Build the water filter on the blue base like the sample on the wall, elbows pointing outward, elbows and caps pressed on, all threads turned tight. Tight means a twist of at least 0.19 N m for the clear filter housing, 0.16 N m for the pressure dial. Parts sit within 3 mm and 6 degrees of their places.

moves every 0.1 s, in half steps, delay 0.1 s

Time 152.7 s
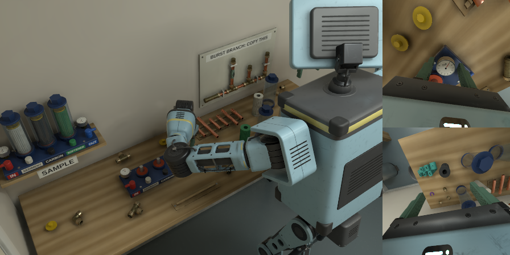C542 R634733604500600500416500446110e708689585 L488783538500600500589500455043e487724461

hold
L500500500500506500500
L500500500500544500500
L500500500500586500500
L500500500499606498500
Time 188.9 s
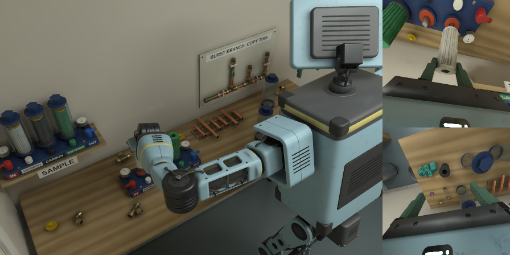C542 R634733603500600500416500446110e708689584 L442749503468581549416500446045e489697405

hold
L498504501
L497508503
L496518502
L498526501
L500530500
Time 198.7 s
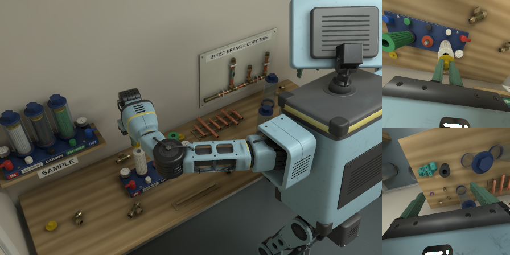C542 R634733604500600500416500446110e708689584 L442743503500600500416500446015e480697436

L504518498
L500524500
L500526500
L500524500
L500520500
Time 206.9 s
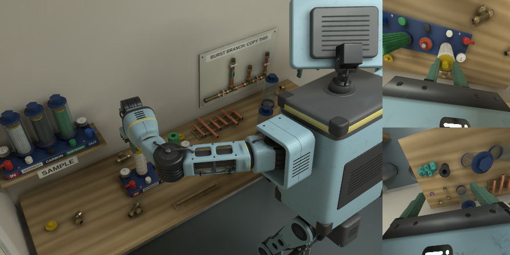C542 R634733603500600500416500446110e708689584 L442753503500600500416500446031e480701436

hold
hold
L503478501e500486500
L506458508
L519462531
L536486556
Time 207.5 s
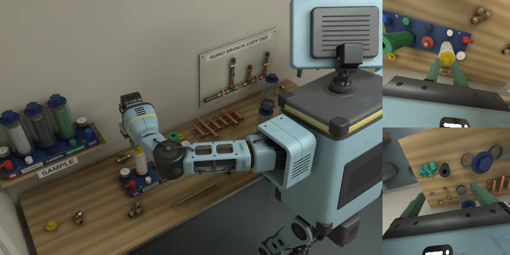C542 R634733603500600500416500446110e708689584 L444746506500600500416500446031e480698438

L548510573
L553532580
L554542584
L554544584e504514563
L554542584e508512566
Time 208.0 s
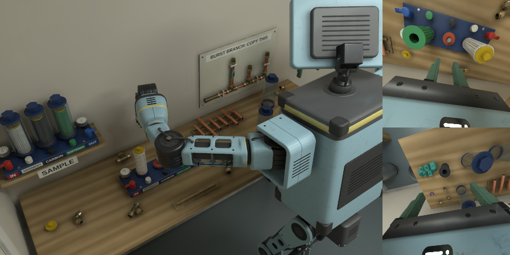C542 R634733603500600500416500446110e708689585 L458753527500600500416500446031e480701454

L556542583501502502500e513516568
L554540584
L554544584
L553546582
L553542582502500499500
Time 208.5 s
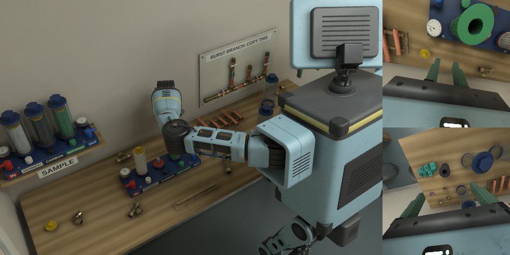C542 R634733603500600500416500446110e708689585 L473765549500600499416499446031e486707474

L549552573
L540560561
L524566538
L509560516e517522521
L501546502
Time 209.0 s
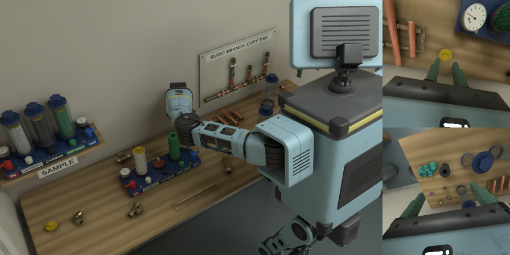C542 R634733604500600500416500446110e708689585 L482781563500600500416500446031e495714488

L500530500
L502518499
L502510499
hold
hold
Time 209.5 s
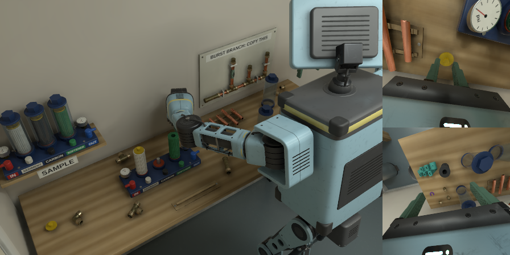C542 R634733604500600500416500446110e708689585 L482785563500600500416500446031e496716488

hold
L496514502
L495528504
L499532503
L501526502
L500516500
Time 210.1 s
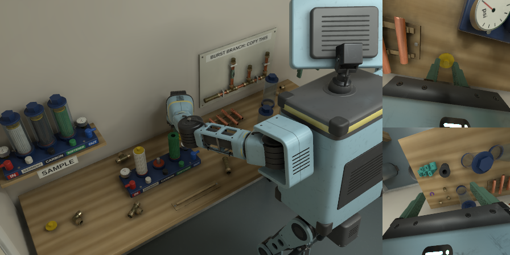C542 R634733604500600500416500446110e708689585 L482791563500600500416500446031e498719490

hold
hold
L500500500500500500470
hold
hold
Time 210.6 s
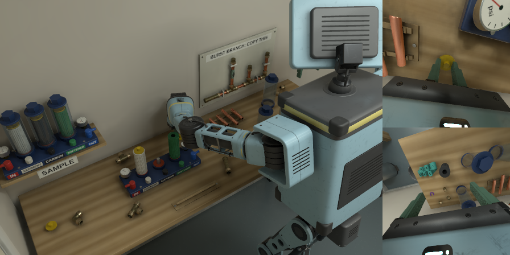C542 R634733604500600500416500446110e708689585 L482792563500600500416500446016e498719490

hold
hold
hold
L500476500
L499448498
L497418493501500502500
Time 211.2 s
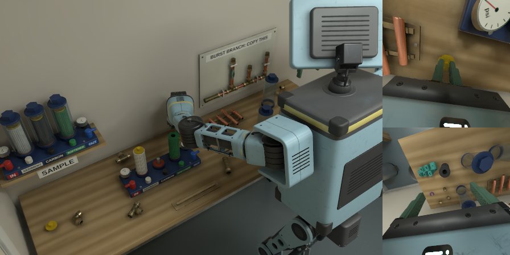C542 R634733604500600500416500446110e708689585 L481786563500600500416500446015e496717489

L499402483e471450471
L496394469e466444460
L494400455e465450452
L495412441
L491414432
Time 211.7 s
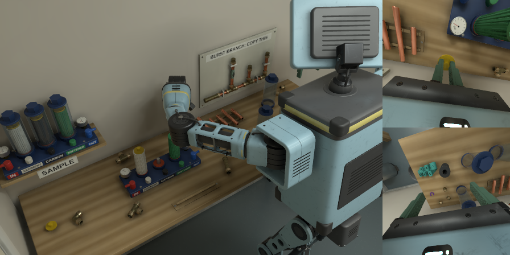C542 R634733604500600500416500446110e708689584 L480760553499600501416499446015e487704476

L491422421
L490430413
L490436413
L490440418
L492466434
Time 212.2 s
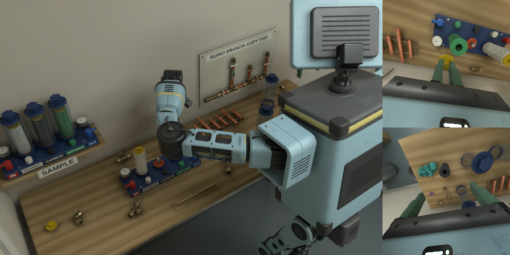C542 R634733603500600500416500446110e708689584 L478741531499600501415499447015e480697455

L494494455
L497516477497500499500
L500522494
L500518500
L500510500
